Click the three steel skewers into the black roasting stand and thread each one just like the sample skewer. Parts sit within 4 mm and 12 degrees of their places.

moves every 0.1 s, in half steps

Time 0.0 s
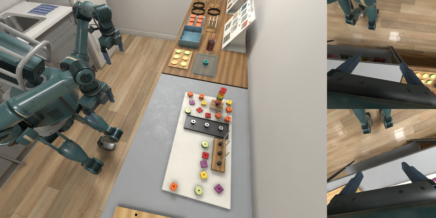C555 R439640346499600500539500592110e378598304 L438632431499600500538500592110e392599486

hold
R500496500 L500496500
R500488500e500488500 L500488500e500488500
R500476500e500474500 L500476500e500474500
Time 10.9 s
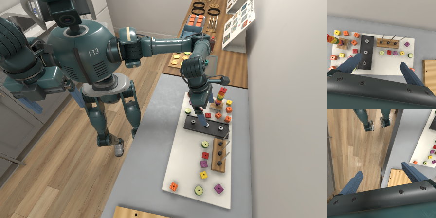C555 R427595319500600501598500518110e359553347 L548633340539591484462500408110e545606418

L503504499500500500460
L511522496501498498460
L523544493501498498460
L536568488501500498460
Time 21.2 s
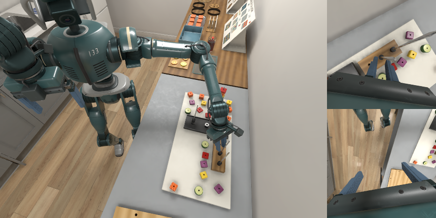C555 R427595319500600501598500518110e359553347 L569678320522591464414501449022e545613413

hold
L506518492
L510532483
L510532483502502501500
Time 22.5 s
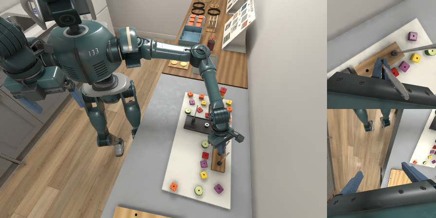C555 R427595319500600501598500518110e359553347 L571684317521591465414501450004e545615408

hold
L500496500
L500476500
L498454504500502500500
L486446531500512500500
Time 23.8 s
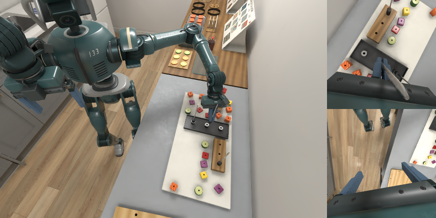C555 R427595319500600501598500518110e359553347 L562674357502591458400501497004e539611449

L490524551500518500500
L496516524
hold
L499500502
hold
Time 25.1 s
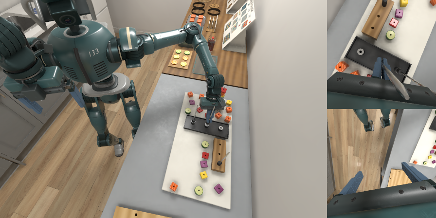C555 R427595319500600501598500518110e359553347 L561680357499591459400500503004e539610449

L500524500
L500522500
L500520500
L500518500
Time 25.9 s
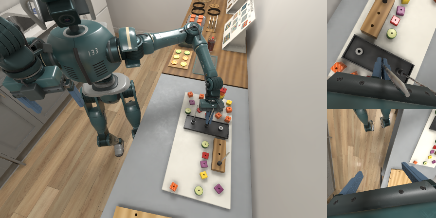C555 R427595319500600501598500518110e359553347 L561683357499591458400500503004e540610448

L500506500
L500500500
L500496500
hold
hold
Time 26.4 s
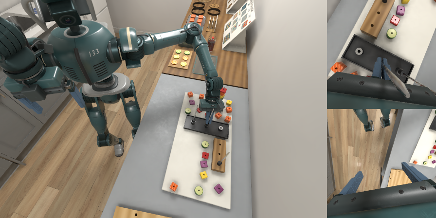C555 R427595319500600501598500518110e359553347 L561683357499591458400500503004e540610449

hold
L500498500502500501518
hold
hold
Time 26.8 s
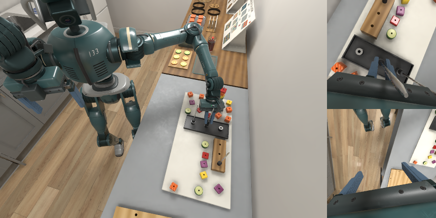C555 R427595319500600501598500518110e359553347 L561683357499591458400500503018e540610448

hold
hold
hold
L500474511
L501446522e487502534
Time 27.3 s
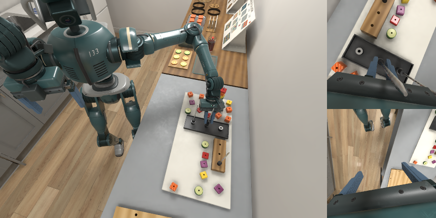C555 R427595318500600501598500518110e359553347 L561681358498591459400499503022e539610449

L500418533e478506545
L500404535
L502396529
L502398514
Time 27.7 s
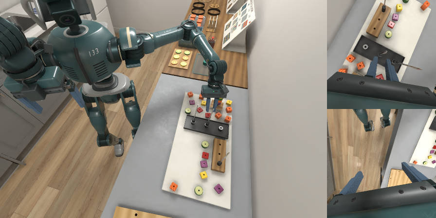C555 R427595319500600501598500518110e359553347 L561662364499591459400500502022e535610458

L500418476
L498446436500498500500
L499480405500490500500
L499504394500482500500
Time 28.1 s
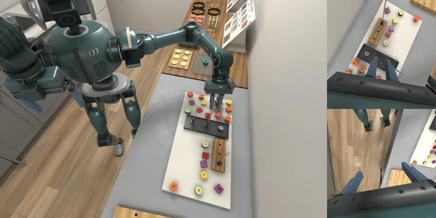C555 R427595319500600501598500518110e359553347 L561650354500591459400500500022e540609448

L499520390500474500500
L500526393500470500500
L502534393500468500500
L503540396499468497500
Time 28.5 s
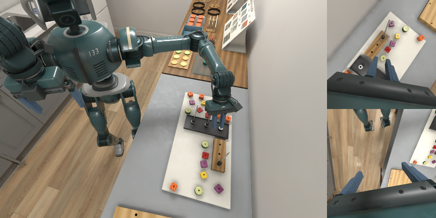C555 R427595319500600501598500518110e359553347 L561655331508591460402499480022e545611428

L505550401499468497500
L510560410498470499500e498512407
L514574430500472500500e491512422
L518580446498474499500
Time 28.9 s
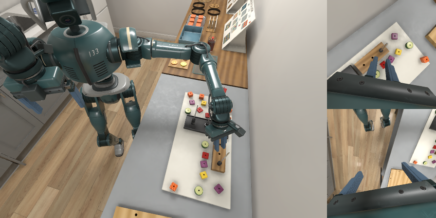C555 R427595318500600501598500518110e359553347 L563667313516591463409500459022e545613408

L515574467499480497500
L513554482499486497500
L508528493
hold
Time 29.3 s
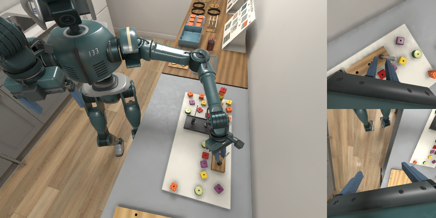C555 R427595319500600501598500518110e359553347 L565679308521591465413500450022e543617401

hold
hold
L506512492
L510526483
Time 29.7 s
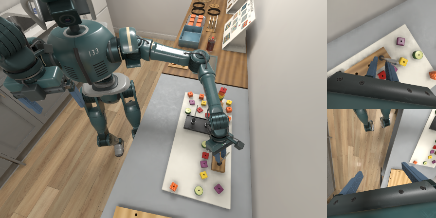C555 R427595319500600501598500518110e359553347 L566680308521591464414501450022e543617401

L510528483
L508520488500498500500
L505508494
hold
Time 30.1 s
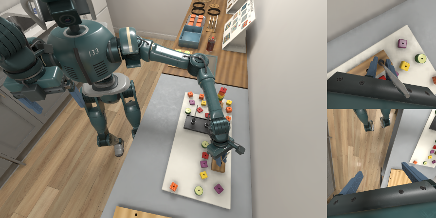C555 R427595319500600501598500518110e359553347 L568684305521591465414500449022e542619397

L500500500
L500500500500500500478
L500500500
hold
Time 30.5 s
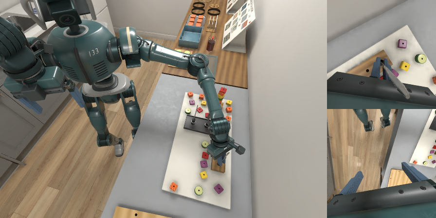C555 R427595319500600501598500518110e359553347 L568684305521591465414500449009e542619397

hold
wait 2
L500496500
L500476500
L498454505
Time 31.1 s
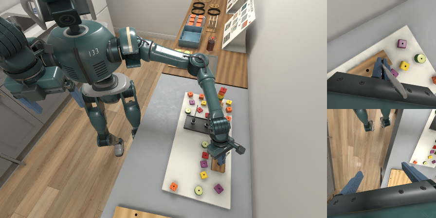C555 R427595319500600501598500518110e359553347 L568682305521591465414500449004e542618397

L492444532
L490444561500502500500
L502450584500512500500
L514456596500524500500
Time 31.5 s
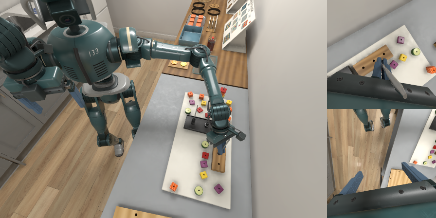C555 R427595319500600501598500518110e359553347 L567671315521591464412501452004e545614410

L526460599502534501500
L530464599502538501500
L532466600501540503500
L534474601499538502500
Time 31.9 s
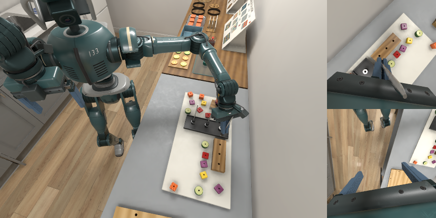C555 R427595319500600501598500518110e359553347 L572663336510591460403501476004e545611430

L535486601500536500500e487494578
L533504596500534500500e486500564
L524538568500526500500
L513568539500516500500
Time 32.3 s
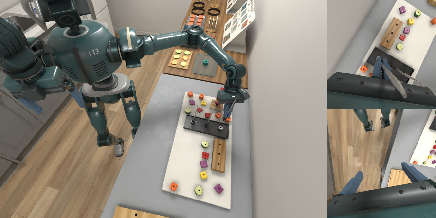C555 R427595319500600501598500518110e359553347 L578664355500591458400500499004e542610443

L506574516
L504554506
L500528500
hold
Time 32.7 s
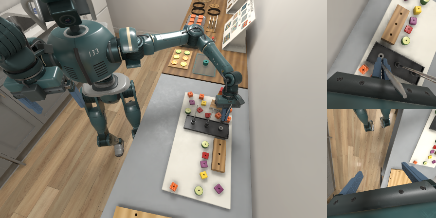C555 R427595319500600501598500518110e359553347 L579676357499591458400500502004e542610443

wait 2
L500500500
L500500500500502500500
L501500498
hold
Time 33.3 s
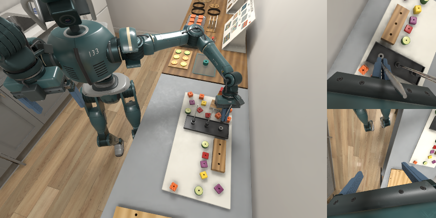C555 R427595319500600501598500518110e359553347 L579676357499591458400500503004e542610443

hold
hold
L498504484
L498508471
L499510473502498501500
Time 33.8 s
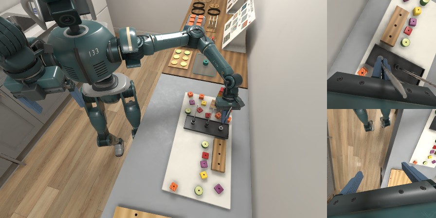C555 R427595319500600501598500518110e359553347 L579677353499591458400500502004e543610440

L499510487
L499512497
L500518500
L500522500
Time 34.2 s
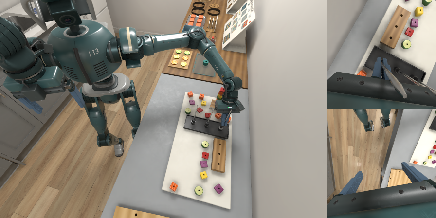C555 R427595319500600501598500518110e359553347 L579679352499591459400500502004e543610438

L500522500
L500520500
L500520500
L500520500
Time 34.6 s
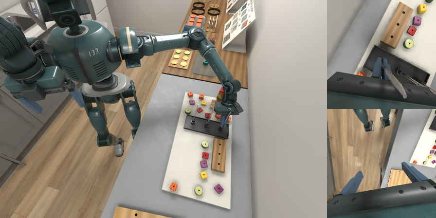C555 R427595319500600501598500518110e359553347 L579683352499591458400500501004e543611437

L500526500
L500528500
L500524500
L500518500
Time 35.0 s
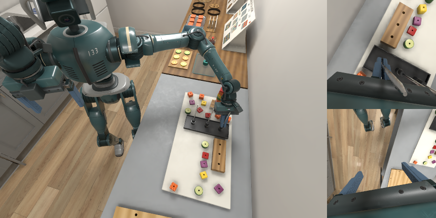C555 R426595319500600501598500518110e359553347 L579683352499591458400500501004e543611437

L500508500
L500502500
L500498500
hold
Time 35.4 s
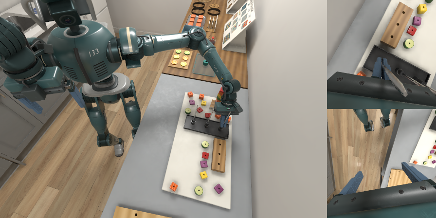C555 R427595319500600501598500518110e359553347 L579683352499591458400500502004e543611437

hold
L500494500
hold
L500492500
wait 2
L500496500
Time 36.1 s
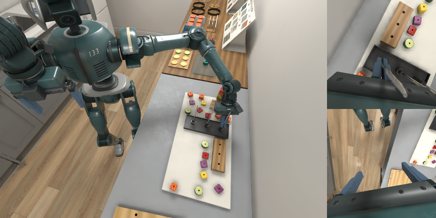C555 R427595318500600501598500518110e359553347 L579683352499591459400500502004e543611437

L500498500500500500518
hold
hold
hold
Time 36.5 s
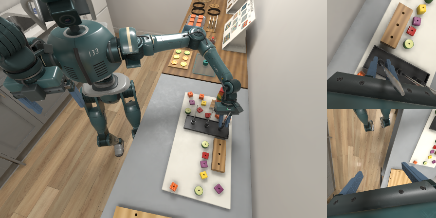C555 R427595319500600501598500518110e359553347 L579682352499591458400500502022e543610437

hold
hold
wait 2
L500476511
L501448522
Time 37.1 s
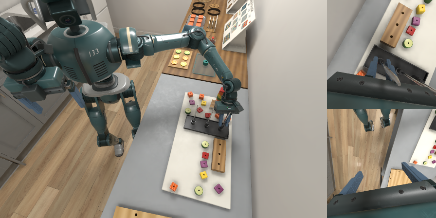C555 R427595318500600501598500518110e359553347 L579679353499591459400500502022e543610438

L501420531e489496543
L500408535e487500544
L496400533
L489402526
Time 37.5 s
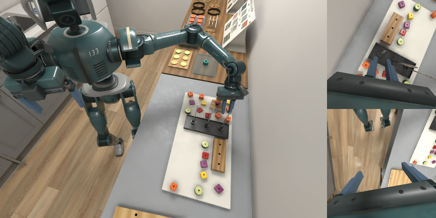C555 R427595319500600501598500518110e359553347 L579663359499591458400500502022e540609447

L470416499
L451438472
L439472442502500501500
L434502427503500499516
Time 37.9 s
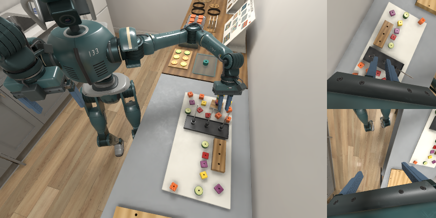C555 R427595319500600501598500518110e359553347 L568650352499591459400500501023e541609446

L434524418504498500500
L438534419506498501500
L442542419506496501500
L448548420504496500500
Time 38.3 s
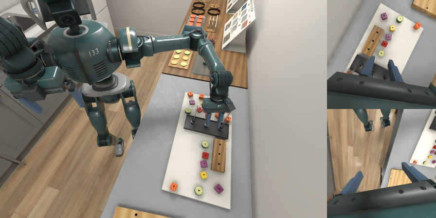C555 R427595319500600501598500518110e359553347 L557656337500593463400500500038e544610432

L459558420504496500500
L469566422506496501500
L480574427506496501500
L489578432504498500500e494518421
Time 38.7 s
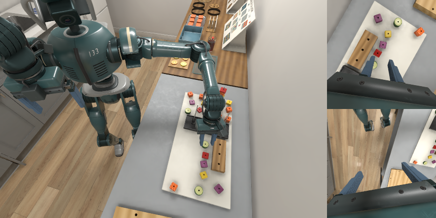C555 R427595319500600501598500518110e359553347 L550672320501595467400500496038e545614415

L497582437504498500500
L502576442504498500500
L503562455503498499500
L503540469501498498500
